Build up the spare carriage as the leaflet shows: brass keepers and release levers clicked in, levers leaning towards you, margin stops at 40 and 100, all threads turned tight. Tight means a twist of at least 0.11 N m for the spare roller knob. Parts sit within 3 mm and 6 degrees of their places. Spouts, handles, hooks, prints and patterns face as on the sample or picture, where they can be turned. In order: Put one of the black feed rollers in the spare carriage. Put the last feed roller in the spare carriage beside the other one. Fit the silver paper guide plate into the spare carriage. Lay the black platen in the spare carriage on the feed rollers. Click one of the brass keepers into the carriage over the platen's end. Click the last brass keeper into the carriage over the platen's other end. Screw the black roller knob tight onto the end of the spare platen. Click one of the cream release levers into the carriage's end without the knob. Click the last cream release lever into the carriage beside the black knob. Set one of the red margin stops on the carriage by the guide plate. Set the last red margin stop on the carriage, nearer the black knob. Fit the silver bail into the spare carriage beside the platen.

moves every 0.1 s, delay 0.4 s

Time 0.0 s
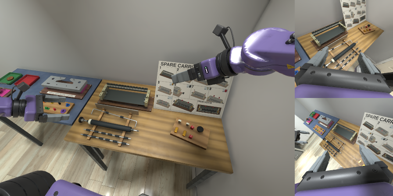C548 R531574346448568551580518558094e580509240 L412615342571556543549505413094e377602236 E517548

hold
B500500502
B500500508
B500500518
B500500527
L499500499 B500500535
R498500500 B500500543
L499500499 B500500551
B500500557
B500500563
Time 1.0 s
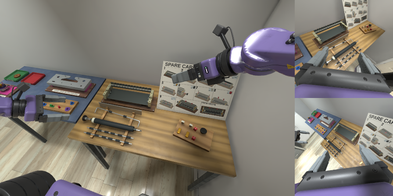C548 R531574345447568551580518558094e580509240 L412615342571556543549505413094e377602236 E517548

L499500499 B500500569
B500500575
R499500500 B500500578
B500500581
B500500583
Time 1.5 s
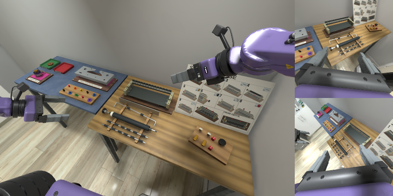C548 R530574346448568551580518558094e580509240 L412615342571556543549505413094e377602236 E517548

B500500585
B500500586
B500500586
B500500584
B500500581
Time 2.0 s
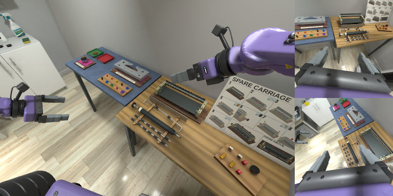C548 R530574346448568551580518558094e580509240 L411615341571556543549505413094e377602236 E517548

B500500578
B500500574
B500500569
B500500563
B500500557
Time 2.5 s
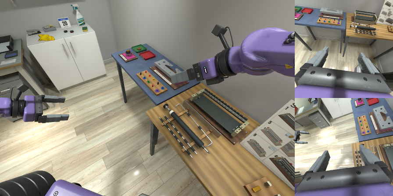C548 R530574346448568551580518558094e580509240 L411615341571556543549505413094e377602236 E517548

B500500550
B500500543
R502499499 L501500501 B500500534
B500500526
B500500517
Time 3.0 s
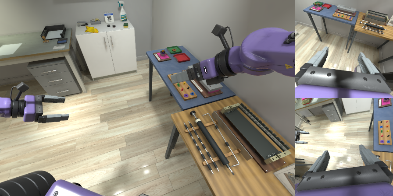C548 R530574346448568551580517558094e580509241 L411615341571556543549505413094e377602236 E517548

R502500500 L502499501 B500500509
B504500502
B513500499
B525500499
B537500499
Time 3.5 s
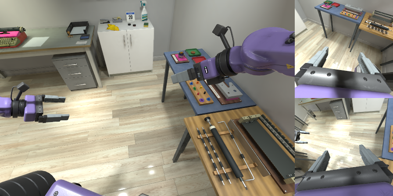C548 R531573345448568551580517558094e580509240 L412615342571556543549505413094e377602236 E517548

B547500500
B556500500
B562500500
B566500500
B567500500
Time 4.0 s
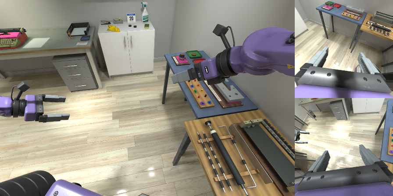C548 R531573346448568552580517558094e580509242 L412614342571555544549505413094e377602238 E517548

B566500500
B563500500
B558500500
B551500500
B541500500
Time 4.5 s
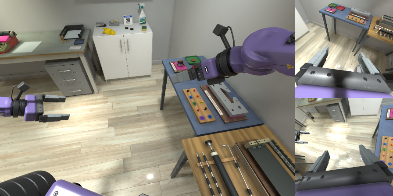C548 R531573346448568551580517558094e580509240 L412614342571556543549505413094e377602236 E517548

B530500500
B518500500
B507500499
L499499496 B500500494
B499500484
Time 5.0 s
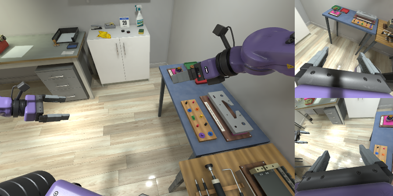C548 R531574345447568551579518558094e580509239 L412615342571556543549505413094e377602235 E517548

B500500473
R502501501 L502500502 B500500463
R503502502 L503500503 B500500454
B500500446
L501499499 B500500439
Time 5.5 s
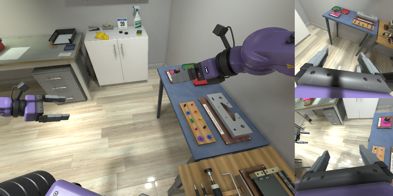C548 R531573346448568551580517558094e580509241 L412615342571555544549505413094e377602237 E517548

R501499498 B500500432
L501500500 B500500427
B500500422
B500500419
B500500417
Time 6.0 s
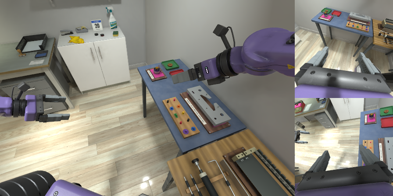C548 R531574345448568551580518558094e580509240 L412615342571556543549505413094e377602236 E517548

R501500499 B500500417
B500500418
L500500500 B500500419
B500500423
B500500427
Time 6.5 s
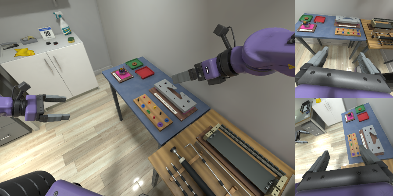C548 R531574345448568551580518558094e580509240 L412615342571556543549505413094e377602236 E517548

B500500433
B500500440
R499500500 B500500448
L499500499 B500500456
B500500465
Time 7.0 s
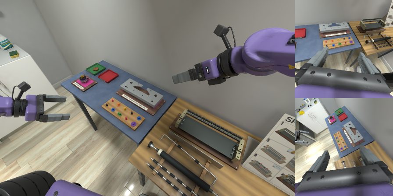C548 R531574345448568551580518558094e580509240 L412615342571556543549505413094e377602236 E517548

R499499500 B500500475
B500500485
R498499500 L498500499
hold
hold
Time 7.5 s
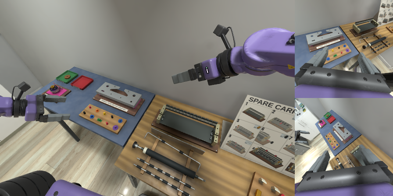C548 R531574345447568551580518558094e580509240 L412615342571556543549505413094e377602236 E517548

hold
hold
L501499500
hold
hold
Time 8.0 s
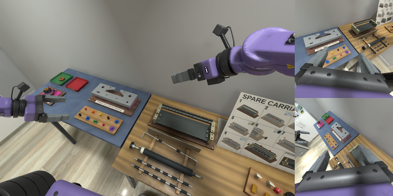C548 R531573345448568551580517558094e580509240 L412615342571556543549505413094e377602236 E517548

hold
E496501
E478506
E447515
E412525
E383534
E366539
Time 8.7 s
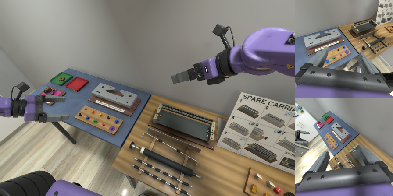C548 R531573346447568551579518558094e580509240 L412615342571556544550505413094e377602236 E517548

E365539
E379535
E407526
E444516
hold
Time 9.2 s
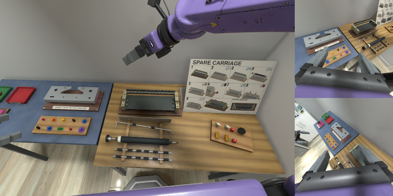C555 R480572350431568524547518587094e569507276 L374613295545556570582505443094e388600185 E491555

hold
hold
hold
hold
hold
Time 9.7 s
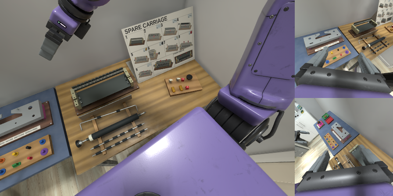C563 R431570331427568490503518598094e544506305 L361611235509556583599505486094e423599142 E465563

hold
R498501499
R495504498500500501500
R489509495501499503500
R483514493501499504500
R477518490501499506500
R473523486502499507500
R470527483502500508500
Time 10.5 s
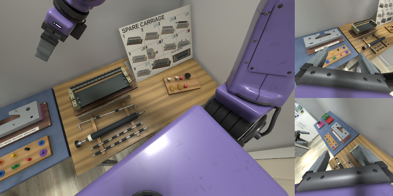C563 R429570330427568489502517598094e543506305 L361611233508556583599505487094e423599141 E464563

R468530480503501509500
R467532478503502509500
R469534476503503509500
R472535475503505508500e474534534
R476536474503508507500e474540535
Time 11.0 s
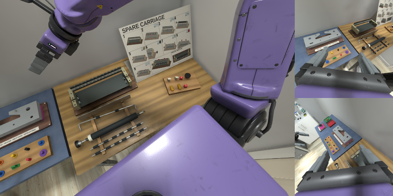C563 R419579324421561490499515599094e537509312 L361611233508556583599505487094e424599141 E464563

R482537474504510505500e474545534
R489537475504512502500e475550533
R497537477503513498500e477554530
R505537479502514494500e479557527
R513537481501515490500e481559523
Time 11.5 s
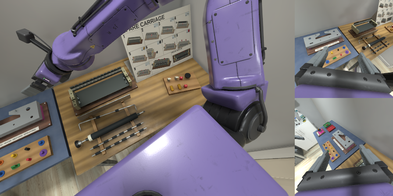C563 R406594314415552498504511599094e526521325 L361611233508556583599505487094e424599141 E464563

R521537482500515487500e484560520
R528536482499514483500e487561516
R535535483498513480500e490561512
R540533482496511477500e494560509
R544531482494509475500e495557505
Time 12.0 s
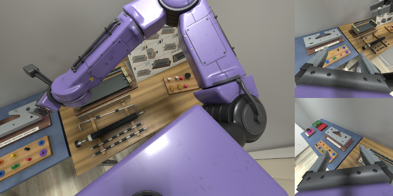C563 R406609305420557516524506597094e517543337 L361611233508556583599505487094e424599141 E464563

R546527481493507475500e497552501
R547523481492505475500e500550499
R545520481491503476500e501545497
R542515482490502478500e503541496
R538512483490501480500e502533495
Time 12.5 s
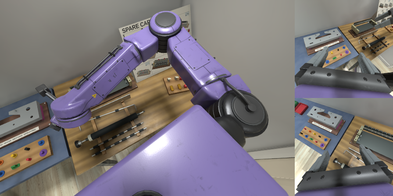C563 R422623297444579524540500591094e513568342 L361611233508556583599505487094e424599141 E464563

R533508485491500483500e503529495
R527506488493500487500e502522495
R520504490495500490500e501516496
R513502494497500494500
hold
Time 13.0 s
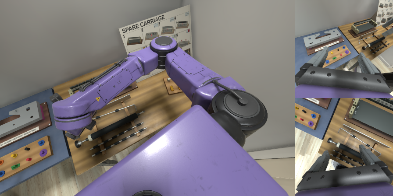C563 R439630290472595514544499590094e513587341 L361611233508556583599505487094e424598141 E464563

hold
hold
hold
L498502503499499500500
L494505511498498501500
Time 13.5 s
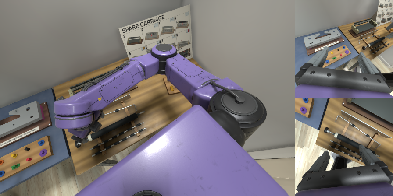C563 R446631286483598508543500590094e514593340 L361611233508556583599505487094e424599141 E464563

L487511524496496502500
L481516538495494504500e472492509
L476519551495492506500e464486512
L475520562496490509500
L478519571498490511500
L485516577501491513500e452477527
L494511579505494513500e452473532
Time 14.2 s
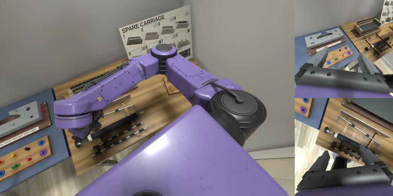C563 R446631287483598508543500590094e514593340 L357614240505559581599506490094e418597143 E464563

L505507577508498513500
L514503570511502511500
L522501561511505509500
L526500549511507507500
L526500537509507505500
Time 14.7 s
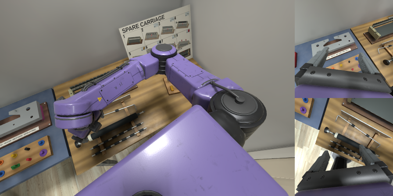C563 R446631286483598508543500590094e514593340 L349622268486560579598520502094e399589153 E464563

L521500524507506503500
L514500513504504501500
hold
hold
hold
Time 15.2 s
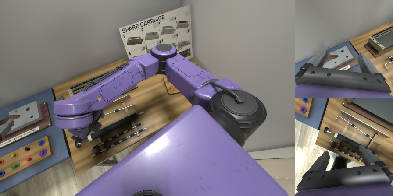C563 R446631286483598508543500590094e514593340 L356623292484547587595532500094e386578165 E464563

hold
L499500501
L497501503501500500500
L492503506502500500500
L487505510504499500500
L482506515505500500500
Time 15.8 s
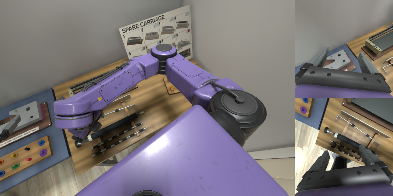C563 R446631286483598508543500590094e514593340 L360623296487543589594533498094e384576168 E464563

L481507520506502500500
L483506525507505499500e484472543
L488506528508510499500
L498506531507515497500
L509507532505521496500
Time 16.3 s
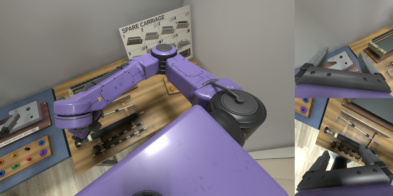C563 R446631287483598508543500590094e514593340 L355625300486539591594533500094e382572173 E464563

L522508531501526494500e496479570
L533510527496531492500e501482573
L542512522491534492500e507485572
L546513515487534492500e511491568
L546515508484533493500e515495562
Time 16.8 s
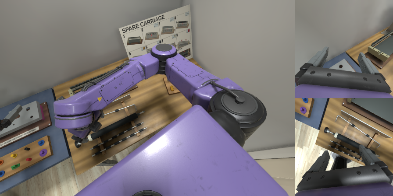C563 R446631287483598508543500590094e514593340 L353627312505530595594531485094e376561194 E464563

L542514502482529494500e515499553
L536512499482525496500e515501544
L528510497485519497500e513502533
L519506497489513499500e510500522
L510503497494507499500e506500513
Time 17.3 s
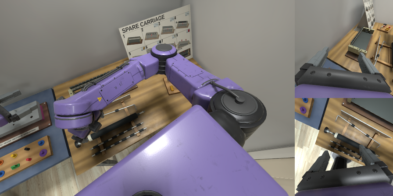C563 R446631286483598508543500590094e514593340 L370633319550540576579515440094e378556223 E464563

Le502500505
hold
L500500500
hold
hold
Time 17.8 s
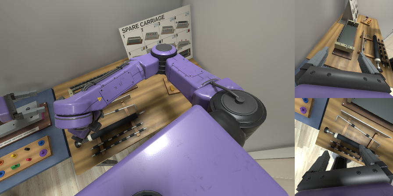C563 R446631286483598508543500590094e514593340 L379636318567550555563500423094e383556236 E464563

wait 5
R503503506500497500500
R506506512500494501460
R510510518501488502460
R512512522501483504460
R514514524501480504472
